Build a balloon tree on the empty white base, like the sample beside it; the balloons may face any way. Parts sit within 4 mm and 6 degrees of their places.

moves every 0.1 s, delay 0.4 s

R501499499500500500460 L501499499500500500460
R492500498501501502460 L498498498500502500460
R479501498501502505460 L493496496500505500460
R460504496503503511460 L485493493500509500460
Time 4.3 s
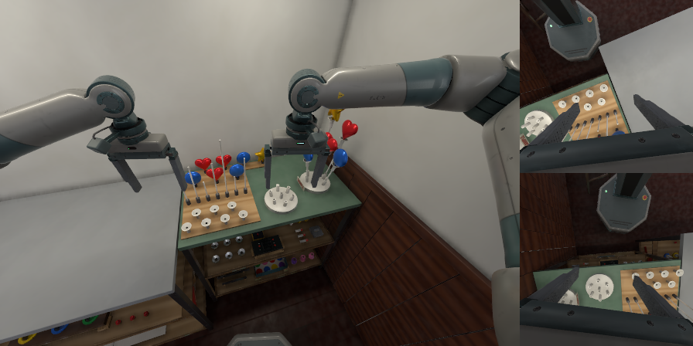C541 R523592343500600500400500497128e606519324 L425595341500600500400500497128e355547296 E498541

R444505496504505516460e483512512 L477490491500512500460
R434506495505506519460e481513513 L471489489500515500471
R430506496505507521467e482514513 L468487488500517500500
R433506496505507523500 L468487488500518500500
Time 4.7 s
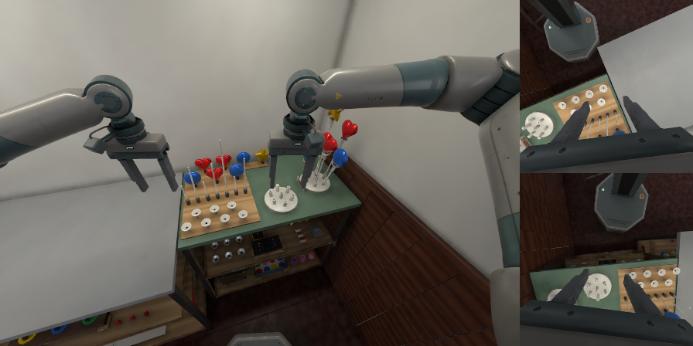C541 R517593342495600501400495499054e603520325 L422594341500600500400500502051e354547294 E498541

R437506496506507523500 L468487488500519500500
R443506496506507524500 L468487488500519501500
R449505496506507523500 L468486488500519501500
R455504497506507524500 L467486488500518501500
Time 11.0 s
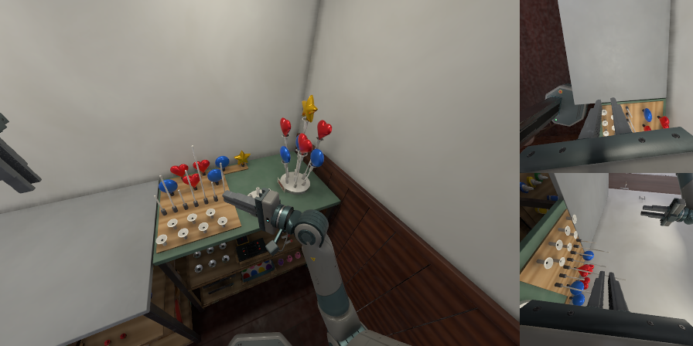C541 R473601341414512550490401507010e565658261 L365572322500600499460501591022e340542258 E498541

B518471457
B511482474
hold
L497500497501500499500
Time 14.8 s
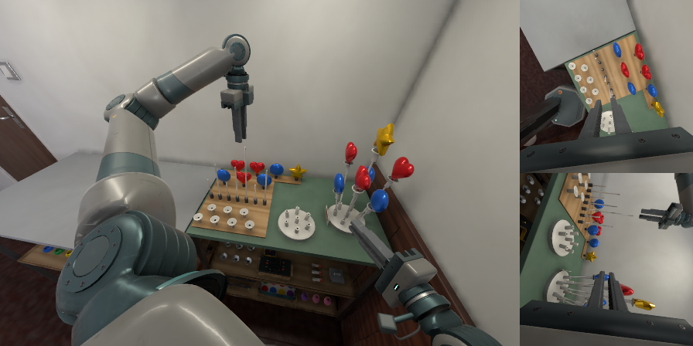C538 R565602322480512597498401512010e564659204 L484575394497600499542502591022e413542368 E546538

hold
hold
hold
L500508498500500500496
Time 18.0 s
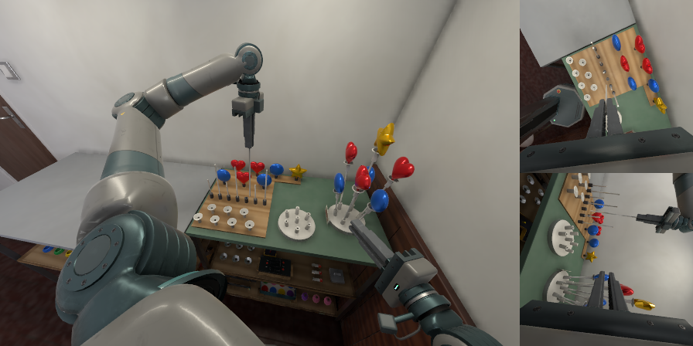C538 R565602322480512597498401512010e564659204 L494577386497600500542501591005e420539371 E546538

L560499472e552486509
L558499470500500498500e552485506
L552501469
L545503471
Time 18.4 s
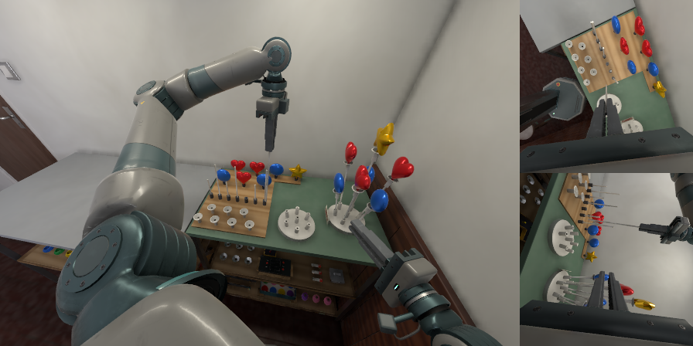C538 R565602322480512597498401512010e564659204 L513575376498600500542501591005e436534375 E546538

L531509478
L517512486500500499500
L506510493
L502505497
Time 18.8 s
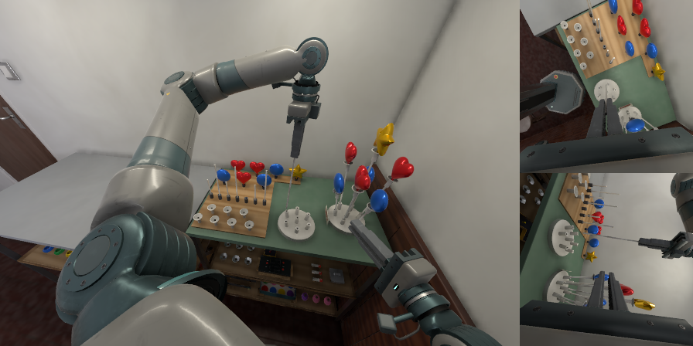C538 R564602322480512597498401512010e563659204 L532576366499600500542500591005e453529377 E546538

L500501499500500499500
hold
L500499498
L500499498
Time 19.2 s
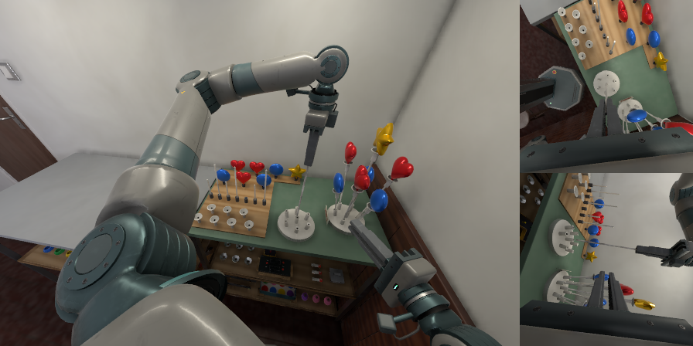C538 R564602322480512597498401512010e563659204 L538579362500600500542500591005e457530378 E546538

L500503498
L500507499
L499511499
L499513499
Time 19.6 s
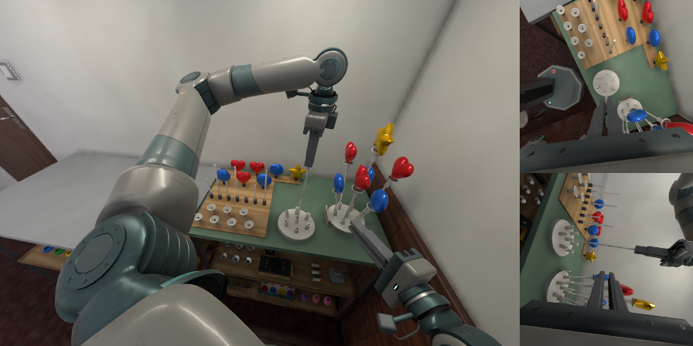C538 R564602322480512597498401512010e563659204 L538580362500600500542500591005e457531378 E546538

L499515499
L500516498
L502515498
L504512497500500501500
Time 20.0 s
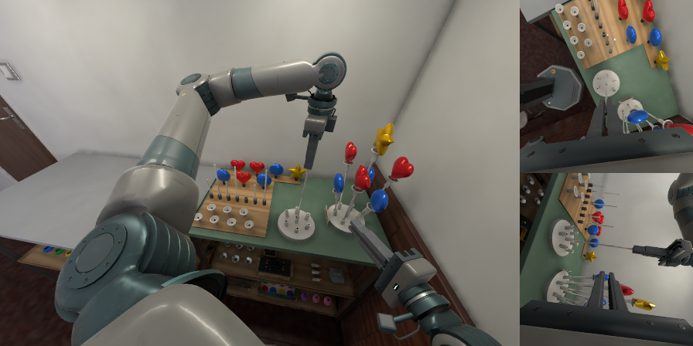C538 R564602322480512597498401512010e563659204 L538583362500600500542500591005e457532378 E546538

L505506498
hold
hold
hold
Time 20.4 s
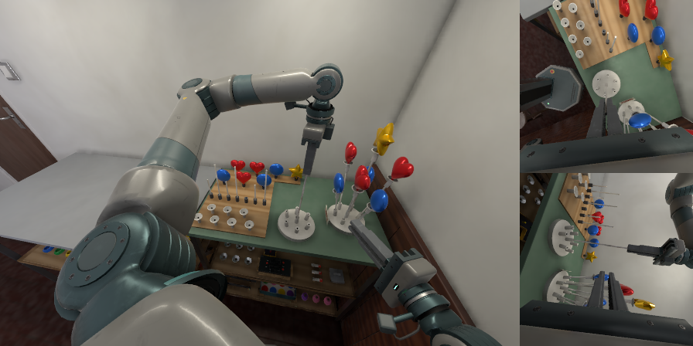C538 R564602322480512597498401512010e563659204 L539589362500600500542500591005e457535378 E546538

L500499498
hold
hold
L501500498
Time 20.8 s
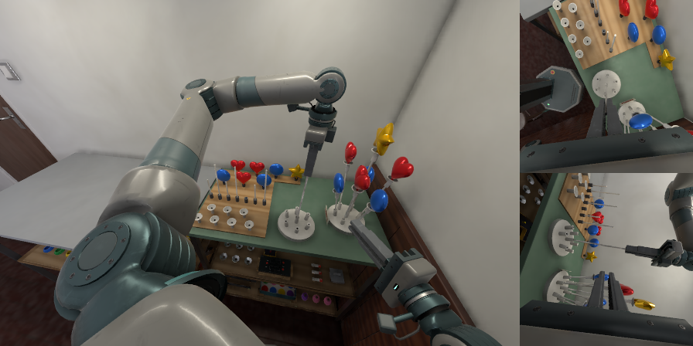C538 R564602322480512597498401512010e563659204 L539589362499600500542501591005e458535379 E546538

hold
hold
L501500499500500499521
hold
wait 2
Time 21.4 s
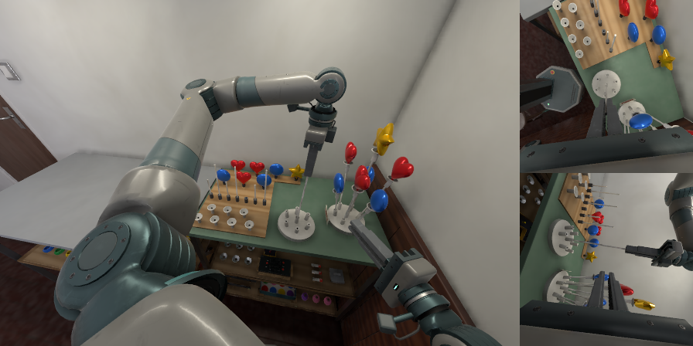C538 R564602322480512597498401512010e563659204 L539589362499600500542500591005e459535379 E546538

L499492498
L500481498e501489498
L500468498
L500459498
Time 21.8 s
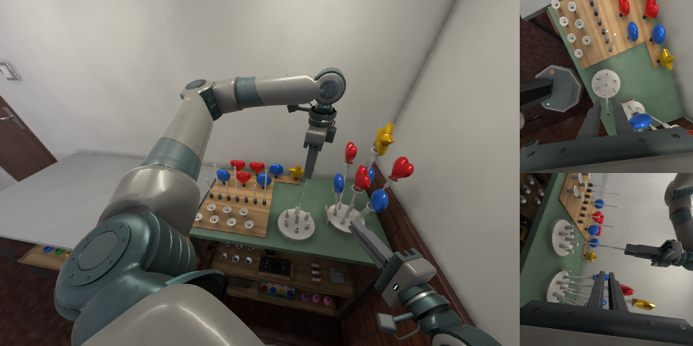C538 R564602322480512597498401512010e563659204 L540589362499600500542500591026e458535379 E546538

L496462500
L488474505
L475491513
L462506521
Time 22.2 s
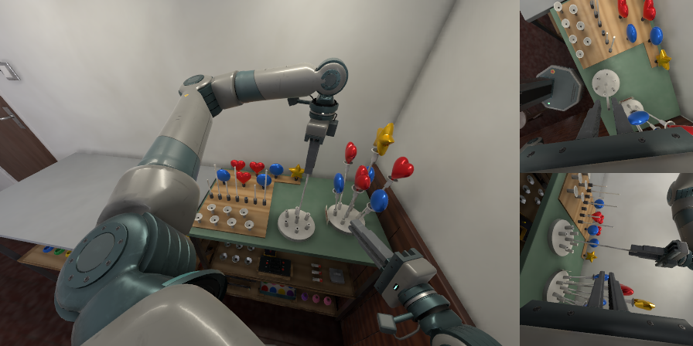C538 R564602322480512597498401512010e563659204 L540581362500600500542500591026e459531378 E546538

L455518529500500501500
L454527536e454521498
L457532540
L460536541500500501500
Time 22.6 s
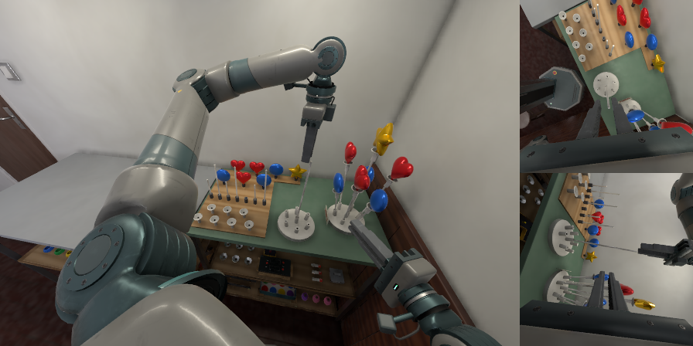C538 R564602322480512597498401512010e563659204 L533576366500600500542500591026e452530377 E546538

L462539539500500502500
L464541536
L470539529
L478534519
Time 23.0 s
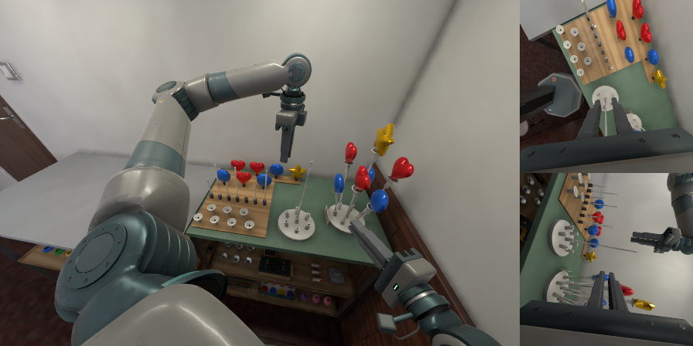C538 R564602322480512597498401512010e564659204 L518586379499600500542501591026e437538376 E546538

L488524509
L496513502
hold
hold
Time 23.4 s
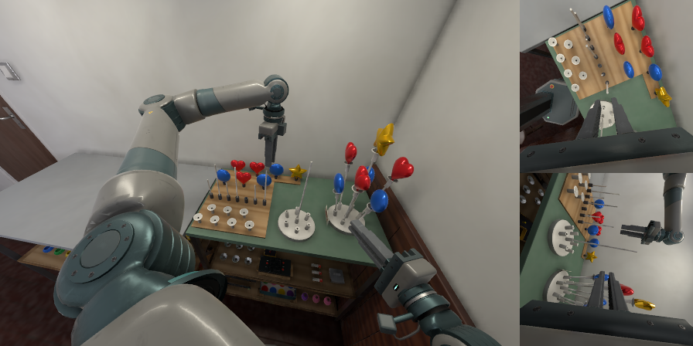C538 R565602322480512597498401512010e564659203 L508600390498600499542502591026e427546374 E546538

hold
hold
hold
hold
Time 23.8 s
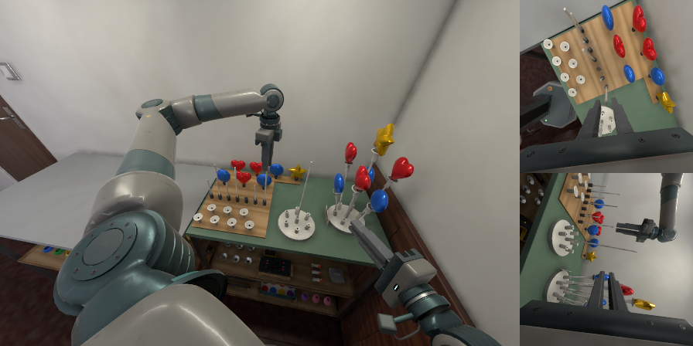C538 R565602322480512597498401512010e564659204 L506604391497600500542501591026e426547374 E546538

L499498499
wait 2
L500506499500500500492
L500515498
L500525498e499506500
L499530498e499507500
L499527499
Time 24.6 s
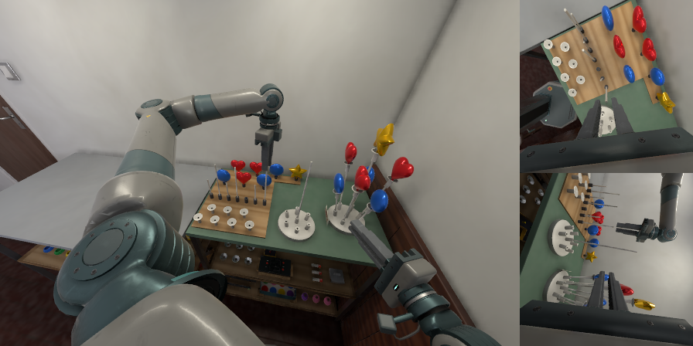C538 R565602322480512597498401512010e564659204 L506604391497600500542501591025e425547374 E546538

L499521499
L500513498
hold
hold
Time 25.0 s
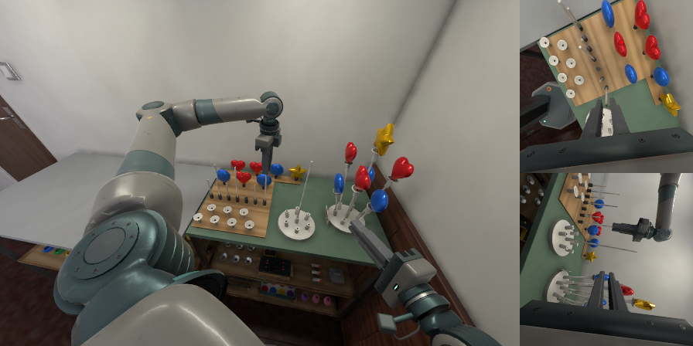C538 R564602322480512597498401512010e564659204 L506612391497600499542502591018e425549374 E546538

hold
L500498499500500500482
hold
hold
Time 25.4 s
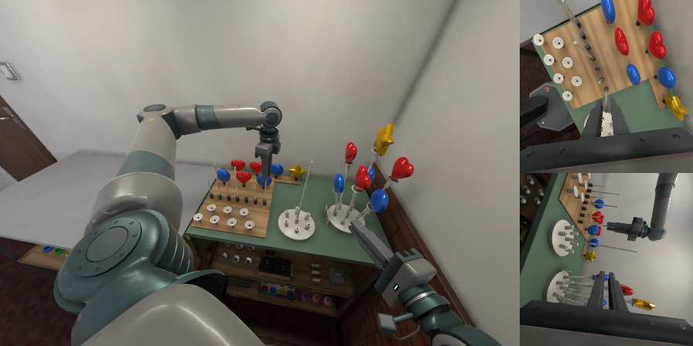C538 R565602322480512597498401512010e564659204 L506617391497600500542502591018e425551374 E546538

hold
L500497498
L500488498
L501478498
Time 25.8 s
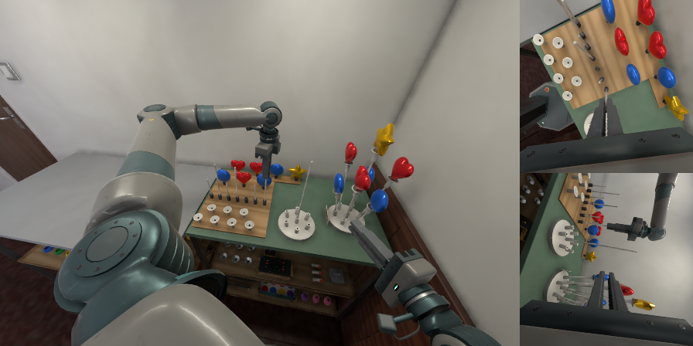C538 R565602322480512597498401512010e564659204 L506617391497600499542502591004e425551374 E546538

L501469498501500500500
L502466495
L506468483501500498500
L510472470501500496500
L514479455502500494500e496491498
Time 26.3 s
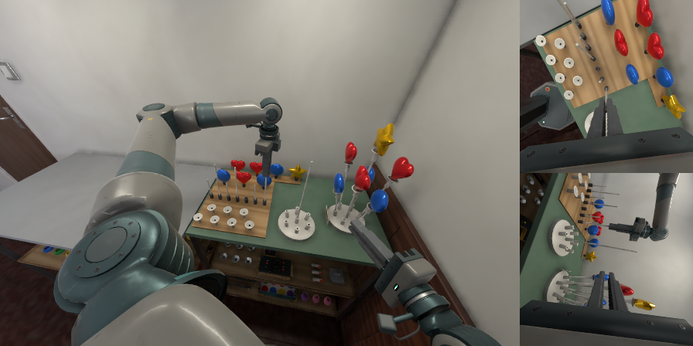C538 R565602322480512597498401512010e564659204 L506611391497600500542501591004e425549374 E546538

L517484446502500492500
L519490440502500491500
L519493439502500490500
L518498443502501491500
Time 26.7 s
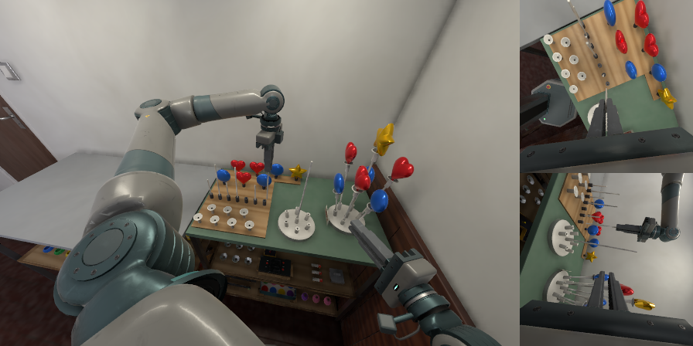C538 R564602322480512597498401512010e564659204 L509602383501600502542498591004e425546374 E546538

L516502451501501493500
L513508466500501495500
L509512480
L505511491
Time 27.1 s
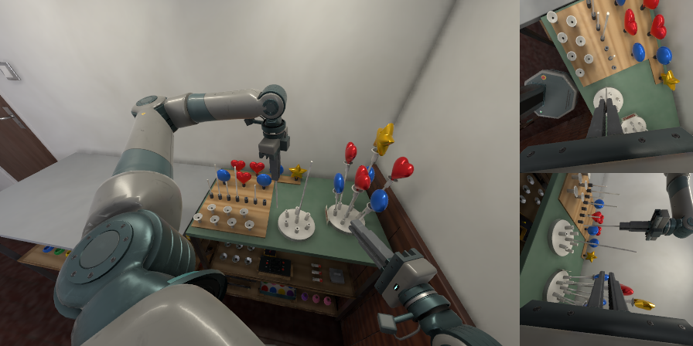C538 R565602322480512597498401512010e564659204 L515599364512599506541490590004e425544374 E546538

hold
hold
hold
hold
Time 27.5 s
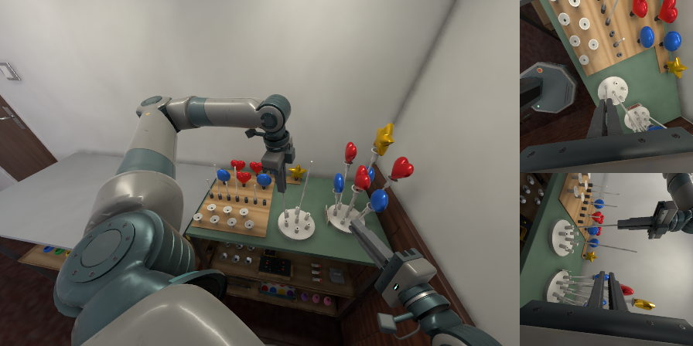C538 R564602322480512597498401512010e564659204 L519603355516599505542488590004e427545375 E546538

L501504498
L501509499
L502515499
L502517500
L503519499
